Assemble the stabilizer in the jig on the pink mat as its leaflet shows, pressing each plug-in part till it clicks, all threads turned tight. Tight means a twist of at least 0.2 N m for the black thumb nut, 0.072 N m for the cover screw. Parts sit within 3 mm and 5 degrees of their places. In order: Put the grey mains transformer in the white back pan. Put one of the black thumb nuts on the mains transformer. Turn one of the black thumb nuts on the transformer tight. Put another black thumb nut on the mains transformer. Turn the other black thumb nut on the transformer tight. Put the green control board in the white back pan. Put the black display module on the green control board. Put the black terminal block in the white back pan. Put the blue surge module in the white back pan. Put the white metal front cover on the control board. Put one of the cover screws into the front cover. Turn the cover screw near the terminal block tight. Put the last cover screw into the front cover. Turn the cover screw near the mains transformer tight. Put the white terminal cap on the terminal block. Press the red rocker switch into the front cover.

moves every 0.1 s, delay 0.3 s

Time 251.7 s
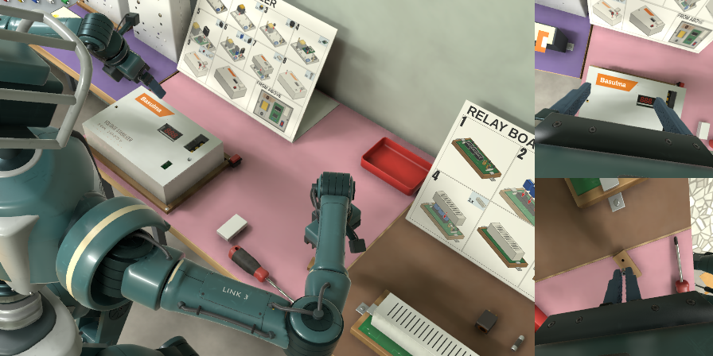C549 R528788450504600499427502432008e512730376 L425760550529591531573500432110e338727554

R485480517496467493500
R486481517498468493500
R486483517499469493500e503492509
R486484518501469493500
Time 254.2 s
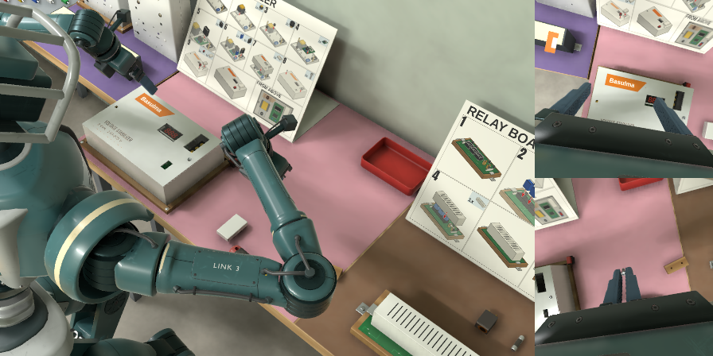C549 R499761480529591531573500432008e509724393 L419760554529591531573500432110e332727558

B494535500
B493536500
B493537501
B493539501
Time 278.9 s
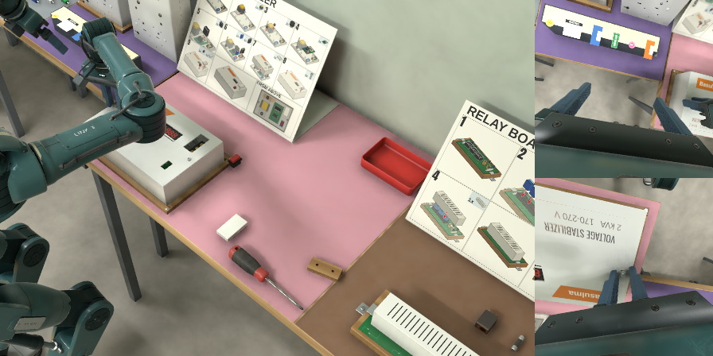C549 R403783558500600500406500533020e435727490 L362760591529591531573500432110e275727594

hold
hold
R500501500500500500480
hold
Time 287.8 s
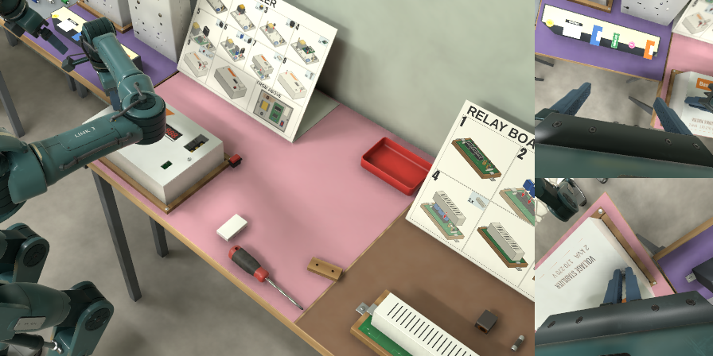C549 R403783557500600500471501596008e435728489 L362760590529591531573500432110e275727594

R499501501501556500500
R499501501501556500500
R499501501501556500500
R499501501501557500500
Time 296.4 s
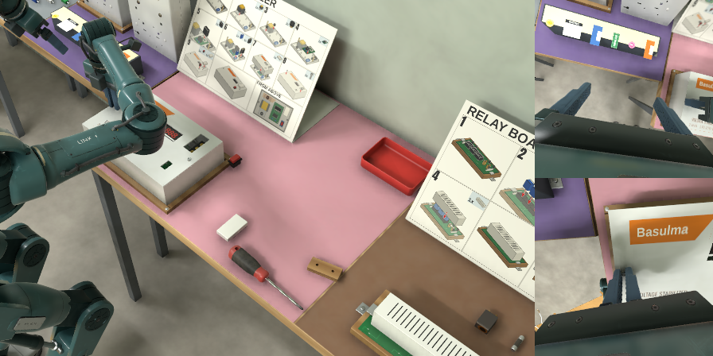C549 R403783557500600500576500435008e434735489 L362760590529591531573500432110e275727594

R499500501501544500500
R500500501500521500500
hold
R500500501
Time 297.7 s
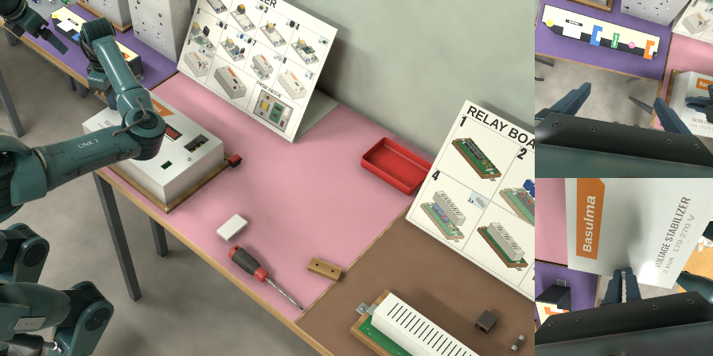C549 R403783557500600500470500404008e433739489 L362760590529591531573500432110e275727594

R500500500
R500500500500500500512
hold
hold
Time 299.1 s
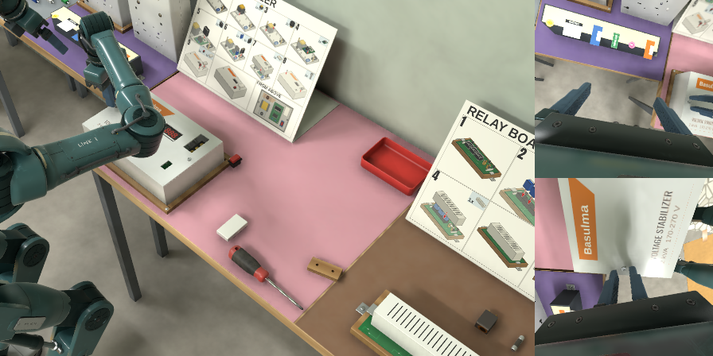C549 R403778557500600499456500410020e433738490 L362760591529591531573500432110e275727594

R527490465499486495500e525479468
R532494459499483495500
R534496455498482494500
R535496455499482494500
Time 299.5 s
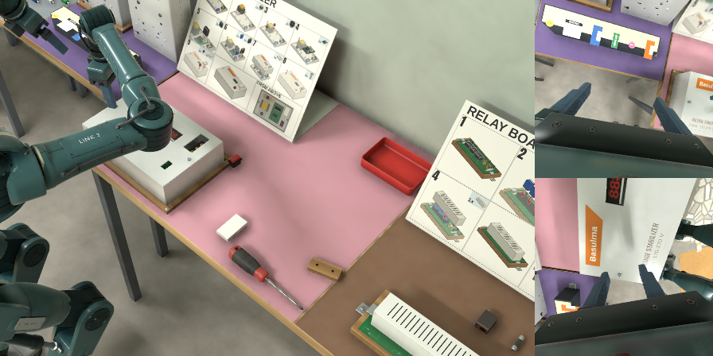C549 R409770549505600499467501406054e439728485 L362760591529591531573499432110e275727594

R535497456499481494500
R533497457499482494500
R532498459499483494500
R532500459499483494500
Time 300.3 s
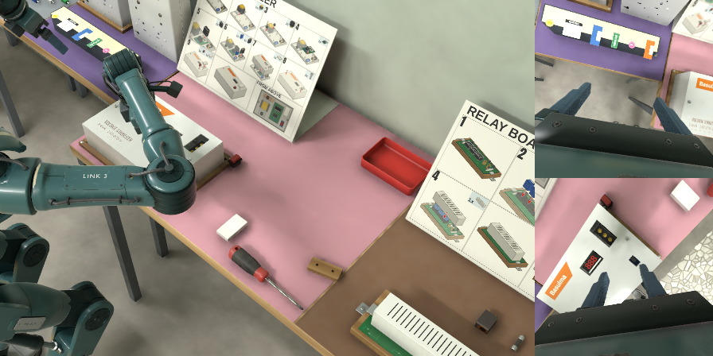C549 R436768514521598505517501401054e453723443 L362760591529591531573499432110e275727594

R533508458503482494500
R532508458503482494500
R532509459503482495500
R530510462503483495500
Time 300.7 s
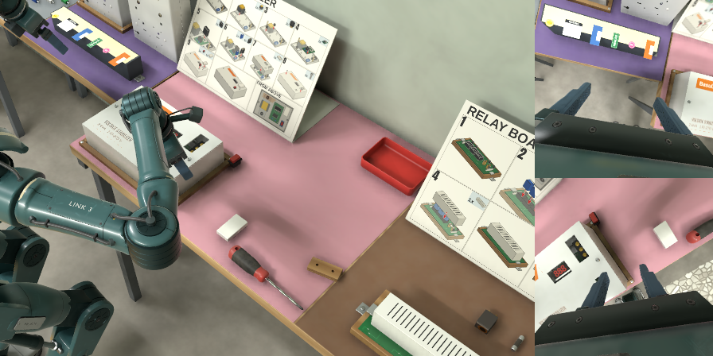C549 R452771494527595516545502411054e449723414 L362760591529591531573499432110e275727594

R526512466502485495500
R519514474501489497500
R514516481501492498500
R507515490
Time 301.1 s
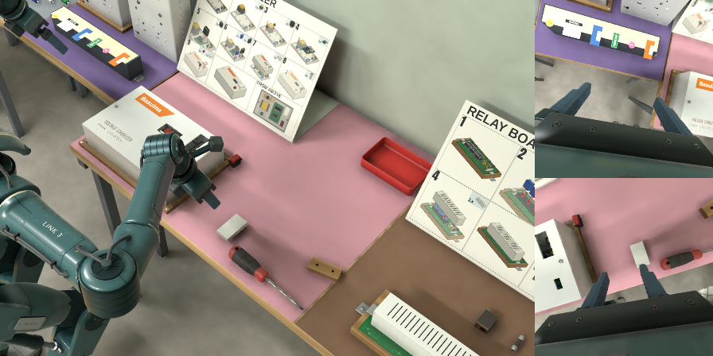C549 R465775477529592527566501425054e435719390 L362760590529591531573500432110e275727594

R502511497
R500506500
hold
hold
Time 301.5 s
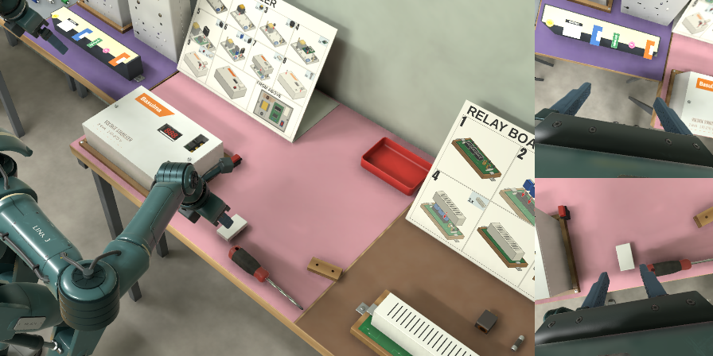C549 R470782470528591531573500432054e429717384 L362760590529591531573500432110e275727594

hold
R501502501
R503506502
R505511503
R506515504
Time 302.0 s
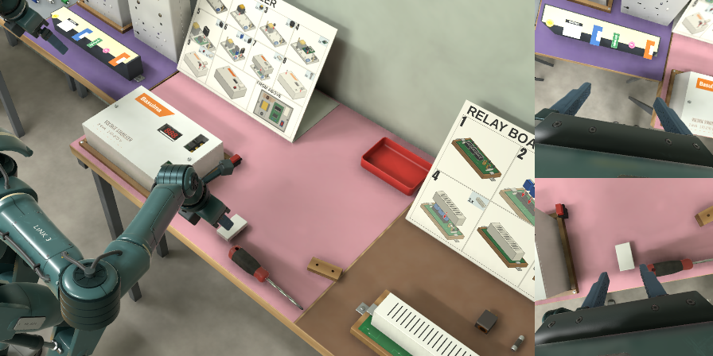C549 R470783470529591531573500432054e429717384 L362760591529591531573500432110e275727594

R507519505
R508520506
R507519506501500500500
R505517506
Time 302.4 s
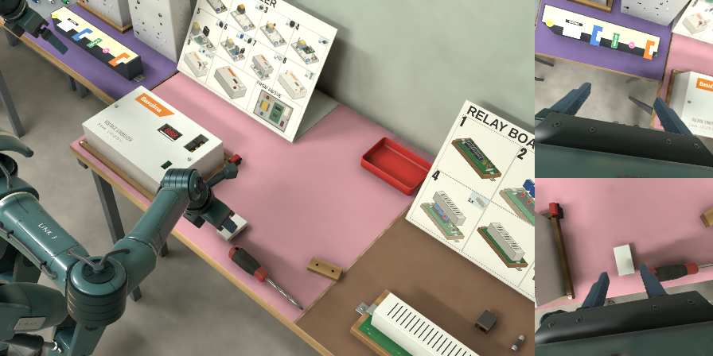C549 R473788472528591531573500432054e431718386 L362760590529591531573500432110e275727594

R505514504
R504511504
R502507502
R501504502
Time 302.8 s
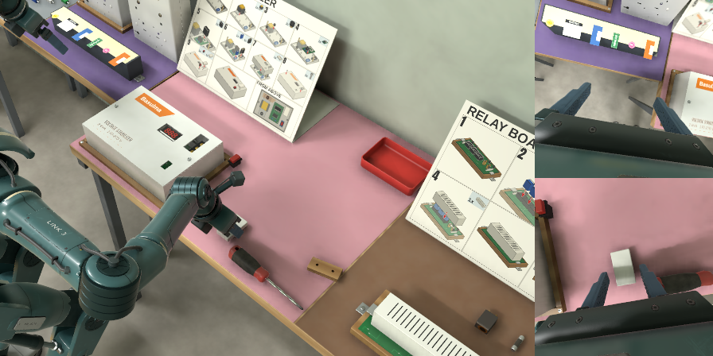C549 R475795474528591531573501432054e435720390 L362760590529591531573500432110e275727594

R501502501
hold
hold
R500500500500500500460
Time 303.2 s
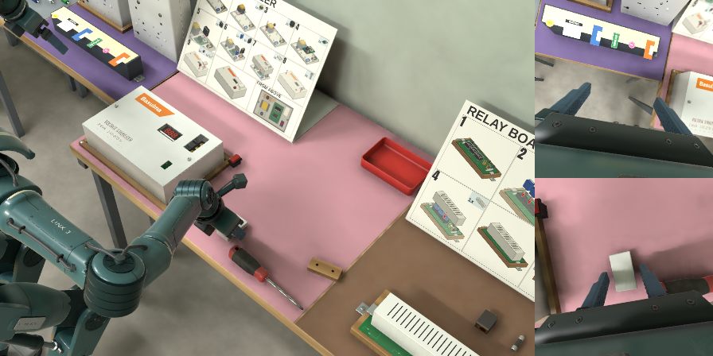C549 R477798475528591531573501432054e436722392 L362760590529591531573500432110e275727594

R500500500500500500460
R500500500500500500460
R500500500500500500460
R500500500500500500464
hold
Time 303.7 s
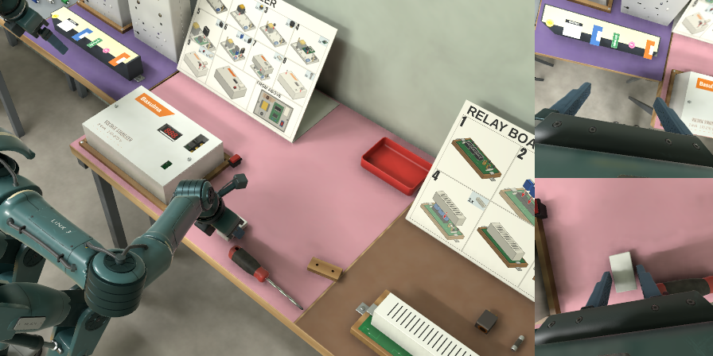C549 R477799475528591531573501432040e437722392 L362760591529591531573500432110e275727594

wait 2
R500495500
R500489500
R500479500
R500472500
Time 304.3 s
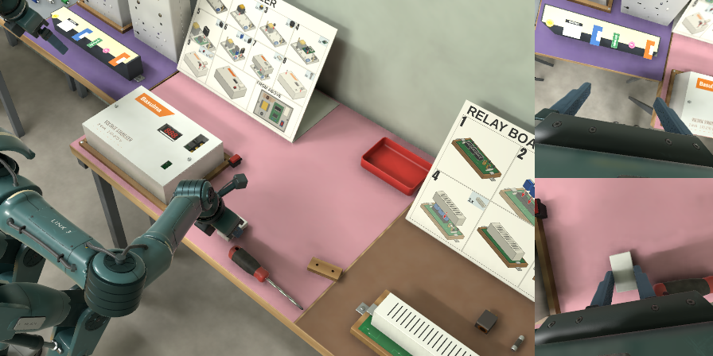C549 R477799475528591531573501432035e437722392 L362760591529591531573500432110e275727594

R500465501
R499461503
R496465511
R492473519
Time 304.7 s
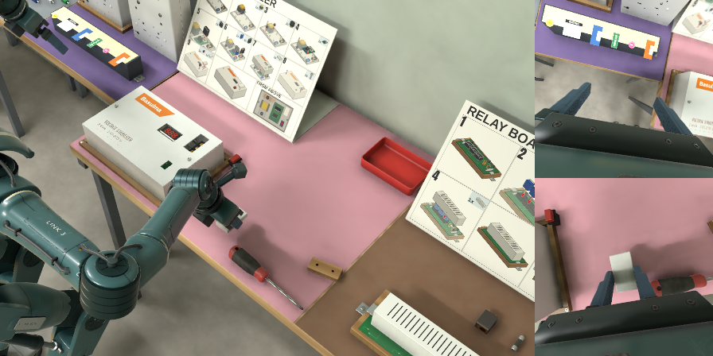C549 R477791475528591531573501432035e435720390 L362760591529591531573500432110e275727594

R486483531
R481489541
R478494548e526508540
R478496550e525505546
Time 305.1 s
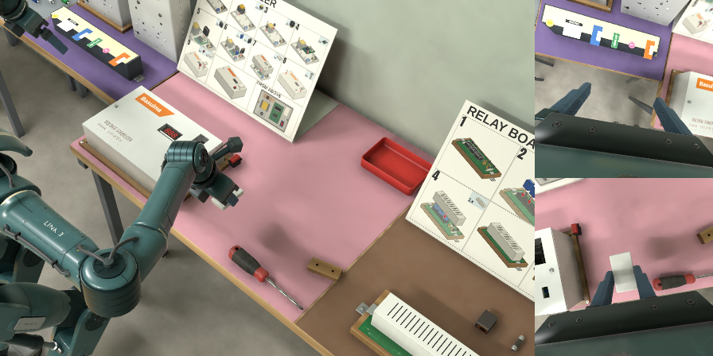C549 R474775481528591531573501432035e436720391 L362760590529591531574500432110e275727594

R479496549500500499500e522505548
R478497547e518506548
R479498545e514506547
R480500543
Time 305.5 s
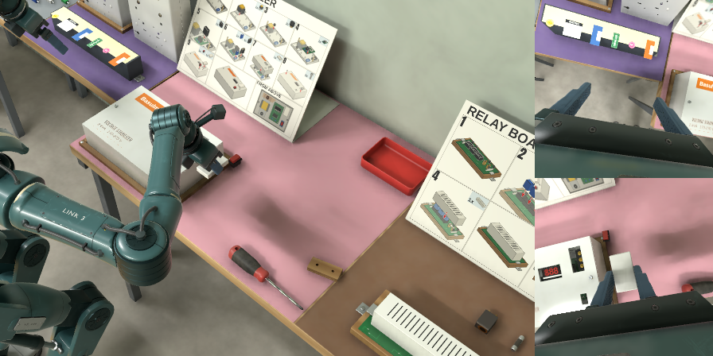C549 R466773499528591531573501432035e446723406 L362760591529591531574500432110e275727594

R484504535
R489507525
R493509513
R497508505
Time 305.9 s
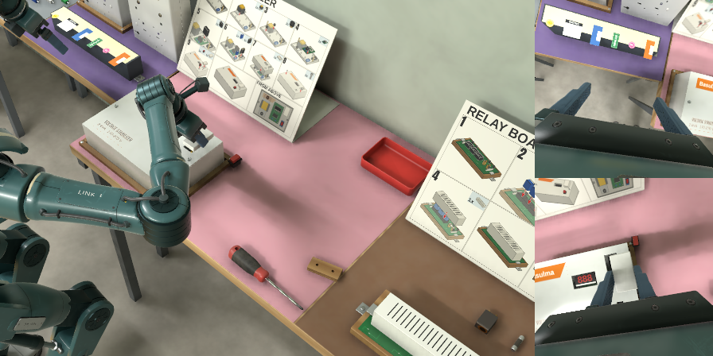C549 R456772520529591531573500432035e452725427 L362760591529591531574500432110e275727594

R499505501
hold
hold
R500500500
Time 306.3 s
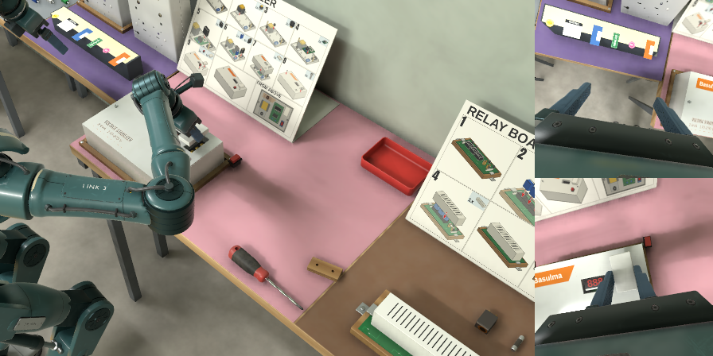C549 R454775525529591531573500432035e453727435 L362760591529591531573500432110e275727594

hold
R502504500500501500500
R502507499
R502508499
R501506500
R500504500
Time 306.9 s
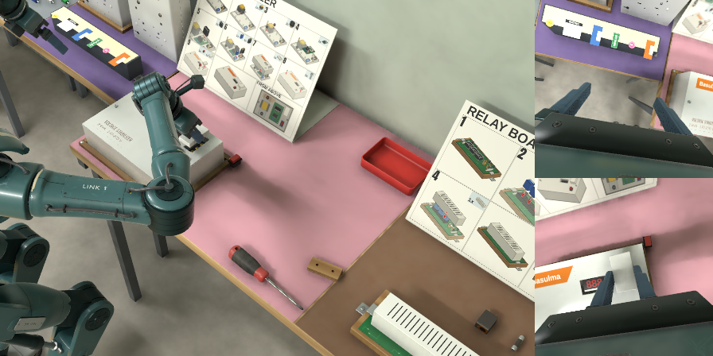C549 R454777526529591531573500431035e453728435 L362760591529591531573500432110e275727594

R500504500
R500504500
R500504500
R500503500
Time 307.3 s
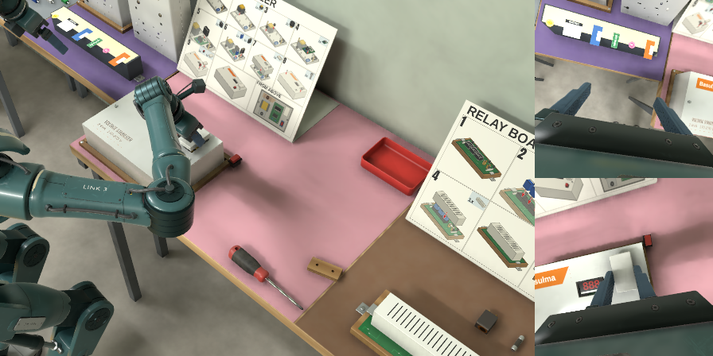C549 R454779525529591531573500431035e453729434 L362760591529591531573500432110e275727594

hold
hold
R500502500
R500503500499500501500
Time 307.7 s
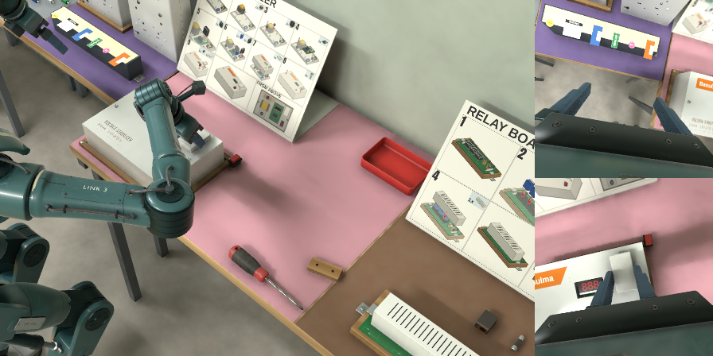C549 R454780525529591531572500431035e453729434 L362760590529591531573500432110e275727594

R500504500
R500506500
R500508500
R500509500499500501500
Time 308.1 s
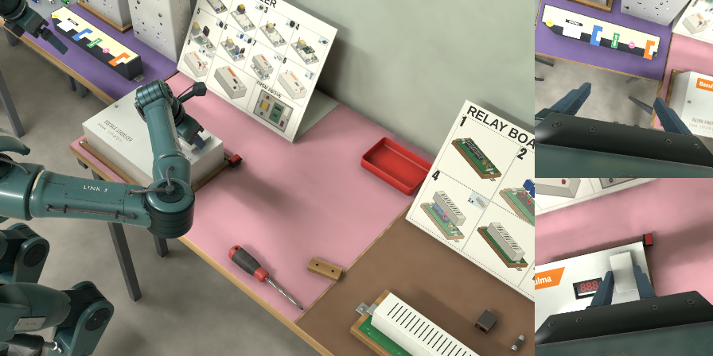C549 R454781525528591530572500431035e453730435 L362760590529591531573500432110e275727594

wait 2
R499504500
R499501500500500500500
R499499500
hold
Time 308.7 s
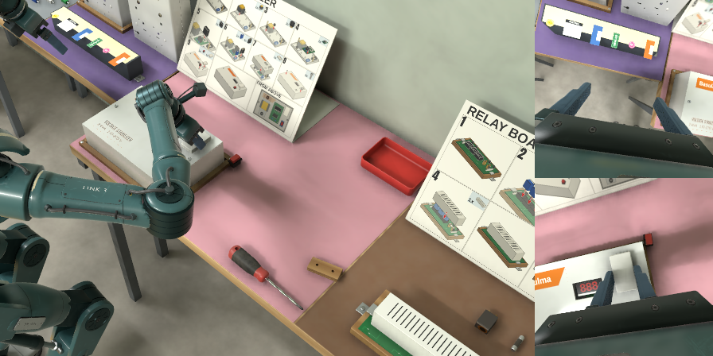C549 R454782526529591531572501431035e452730435 L361760590529591531573500432110e275727594

R499498500
hold
hold
R499499500
R499500500500500500512
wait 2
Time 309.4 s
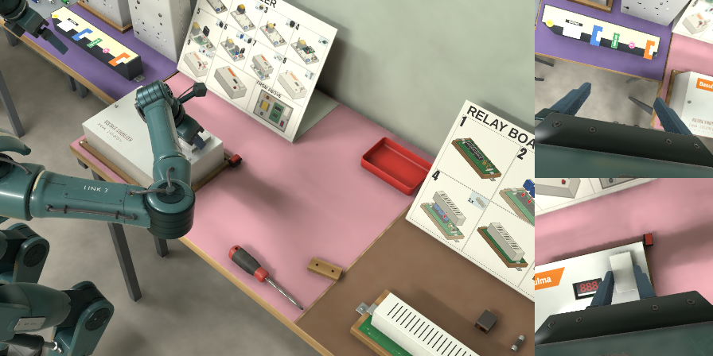C549 R454782526529591531572501431035e452730434 L362760591529591531574500432110e275727594

hold
hold
hold
R500498499
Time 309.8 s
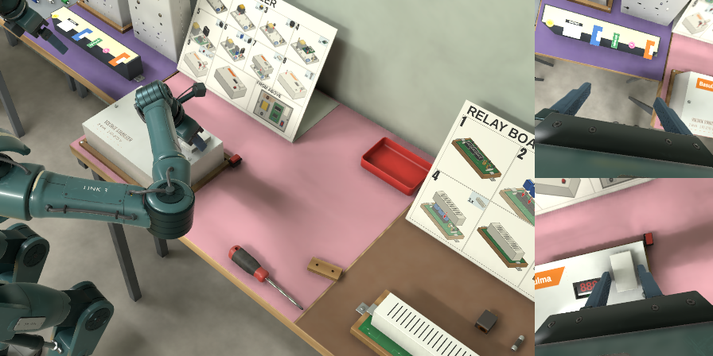C549 R454782525529591531572501431047e452730434 L362760590529591531573500432110e275727594

R499494498
R497488496
R495482495
R495476495
R496471495499499500493
R499473496498494501500
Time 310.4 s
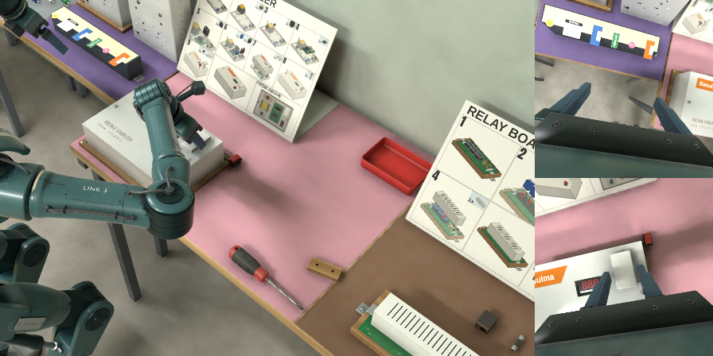C549 R454779525529591531572501431047e453729434 L362760591529591531573500432110e275727594

R503478498497488502500
R508488500495481502500
R512497502493476502500e500494502
R515503503492473503500e501494503
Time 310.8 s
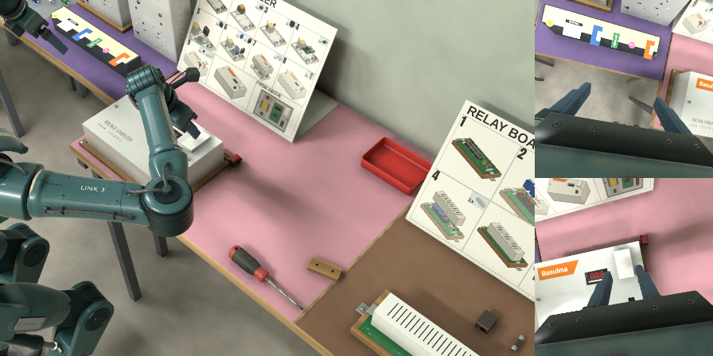C549 R452769523528591531574500432042e453725432 L362760591529591531573500432110e275727594

R516506503492471503500e501497509
R517507502491470502500
R518506502491468501500
R518509502491469500500
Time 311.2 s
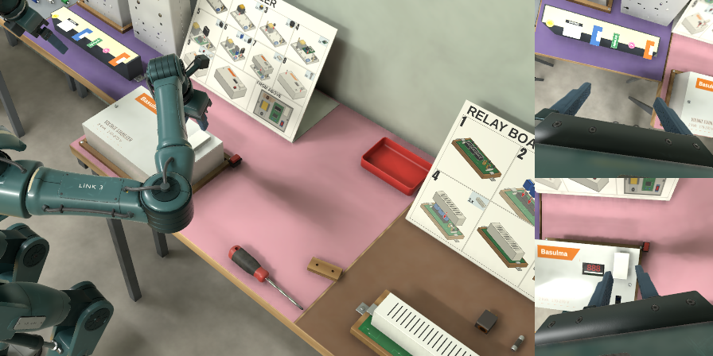C549 R456764523516594530590498457040e453722432 L362760590529591531573500432110e275727594

R518510502491470499500
R519510502491468497500
R520510502492468496500
R519512501492471496500
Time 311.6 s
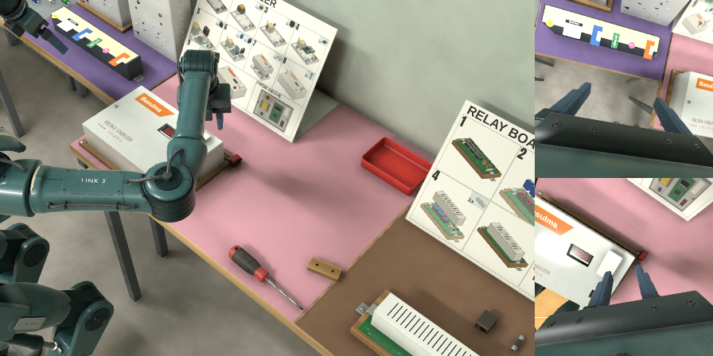C549 R464768524500598519600499507040e453723439 L362760591529591531573500432110e275727594

R517514501493474497500
R513515501494480498500
R509516501496486498500
R505514500498492498500
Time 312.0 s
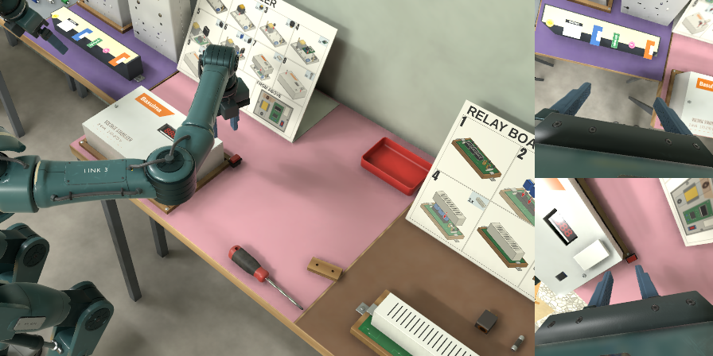C549 R472773525498600506587499550040e453723449 L362760591529591531574500432110e275727594

R502511500
hold
hold
hold
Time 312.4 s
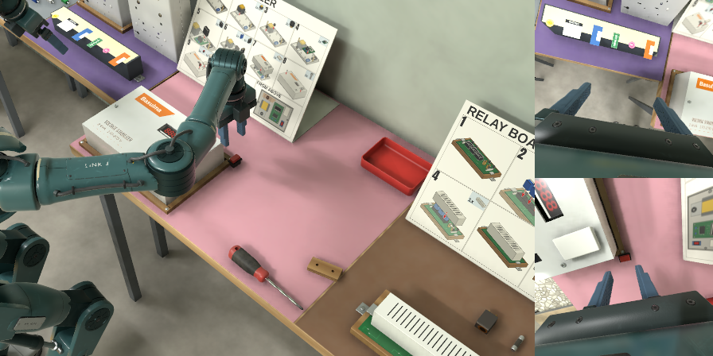C549 R476779525500600500573500568040e452725454 L362760591529591531573500432110e275727594

R500503500
R500507500
R500512500500500501500
R500517501
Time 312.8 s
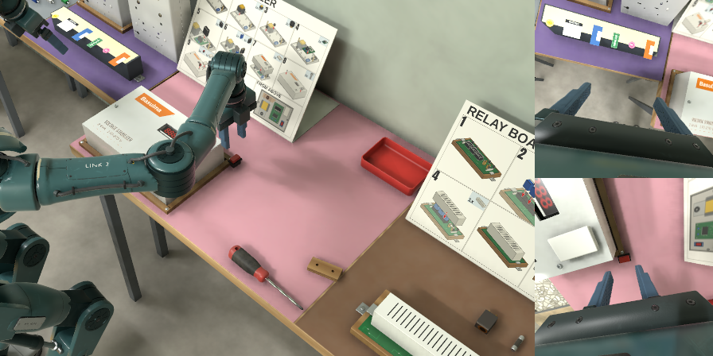C549 R476781525500600500573500568040e452725454 L362760590529591531573500432110e275727594

R500520501
R500521501
R500520501
R500518500
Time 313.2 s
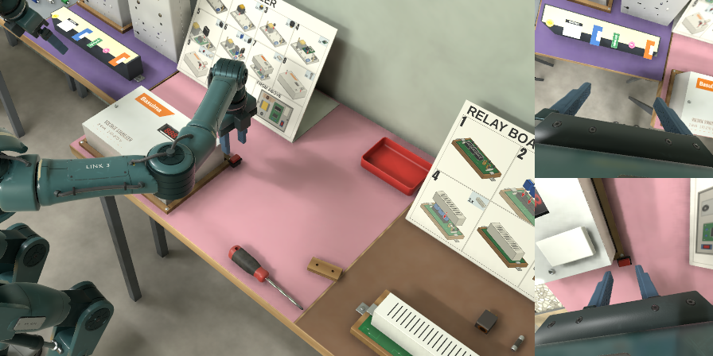C549 R476785525499600500573501568040e452727454 L362760590529591531573500432110e275727594

R500515500
R499512500
R500508501
R500506500
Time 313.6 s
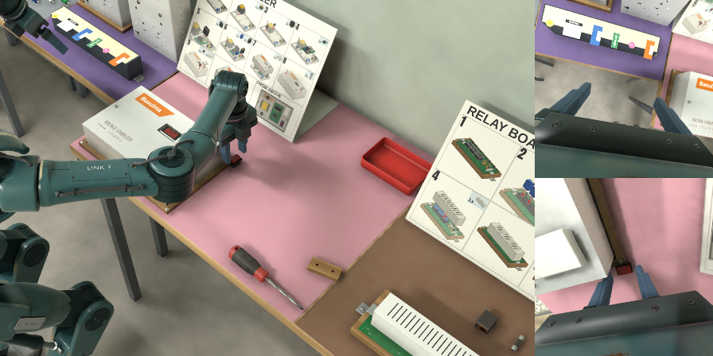C549 R476795525499600500573501568040e451731455 L362760591529591531573500432110e275727594

hold
hold
hold
R500500500500500500460
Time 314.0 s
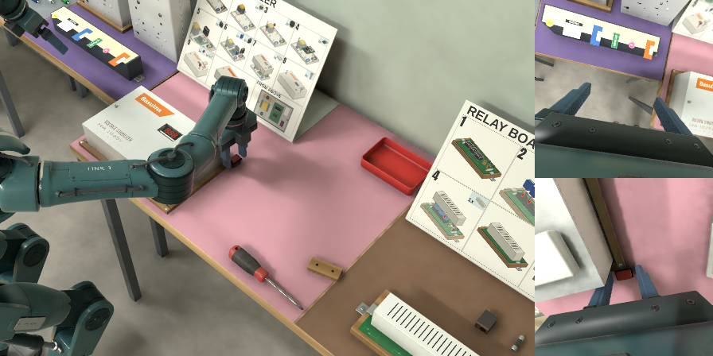C549 R476798526500600500573500568040e451733456 L362760591529591531573500432110e275727594

hold
hold
hold
hold
hold
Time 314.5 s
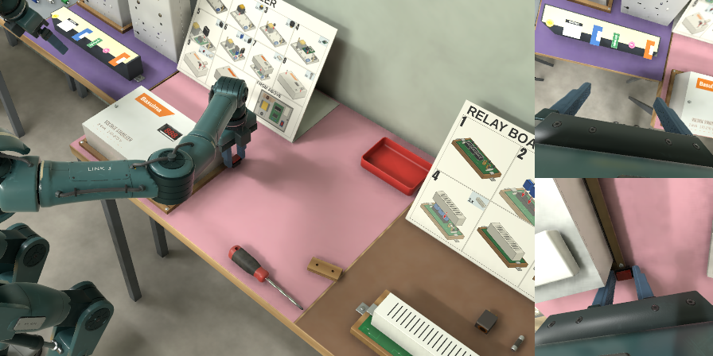C549 R476798526500600500573500568030e451733456 L362760591529591531573500432110e275727594

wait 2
R500495500
R500488500
R500479500
R500472500
R500464501
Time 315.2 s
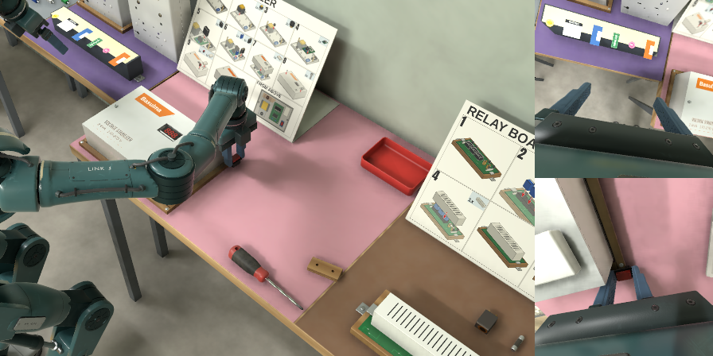C549 R476797526500600500573500568029e451733456 L362760591529591531573500432110e275727594

R499460500
R492463496
R483470492
R473480488500499500500
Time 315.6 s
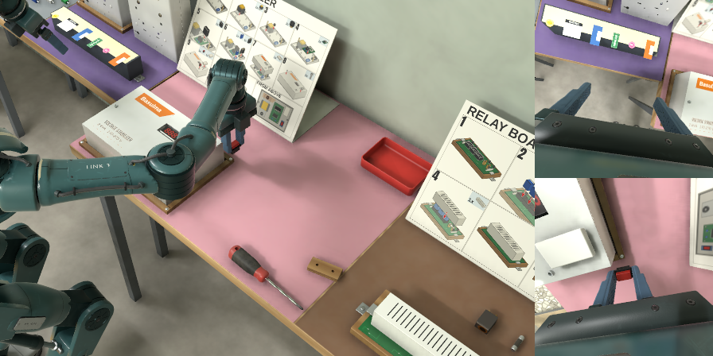C549 R476784526500600500573500568029e452728454 L362760591529591531573500432110e275727594

R465488485500498500500
R456494481500498501500
R451497479499498501500e501498477
R451500478499498501500e500498480
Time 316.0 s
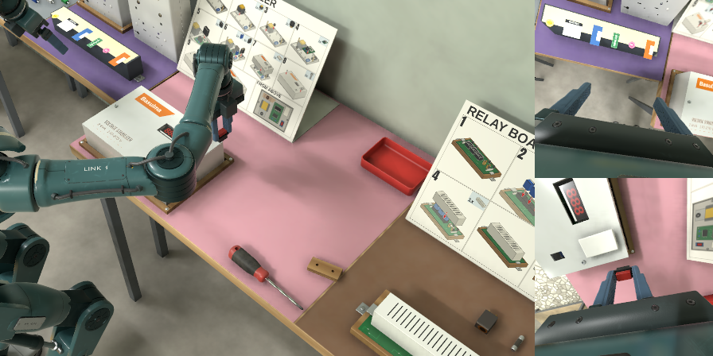C549 R467772522500600500572500569029e453723449 L362760591529591531573500432110e275727594

R455502480500498501500e500498482
R464506484500498501500e500501487
R475509489e499505495
R486509494
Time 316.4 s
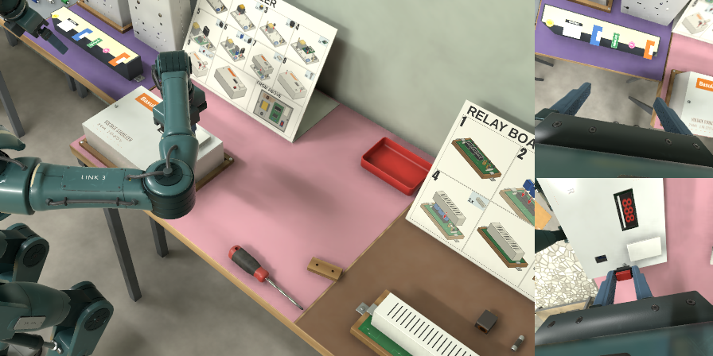C549 R448771513501600500570500571029e453722439 L362760590529591531573500432110e275726594

R493509497
R498507499
hold
hold
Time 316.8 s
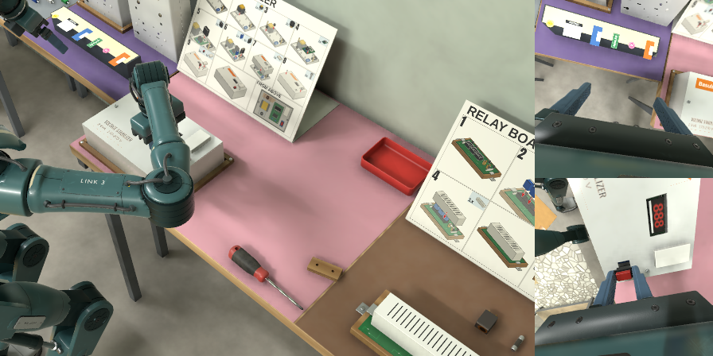C549 R438774509500600500569500572029e453723435 L362760590529591531573500432110e275726594

hold
R501503501 Le502505500
R501507501499499499500
R500507501
R500505501500500500500
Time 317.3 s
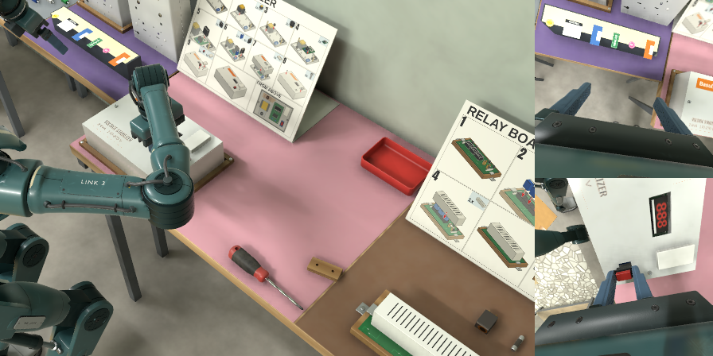C549 R438775509500600500569500572029e453724435 L362760590529591531573500432110e275726594

R500506500
R500506500
R500506500
R500506500
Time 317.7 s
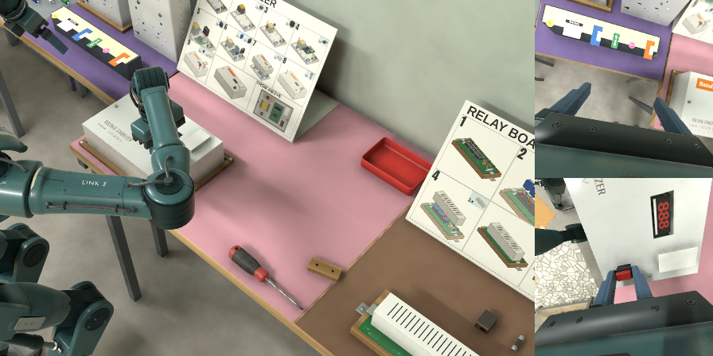C549 R438778509500600499569501573029e453725436 L362760591529591531574500432110e275728594

hold
hold
hold
hold
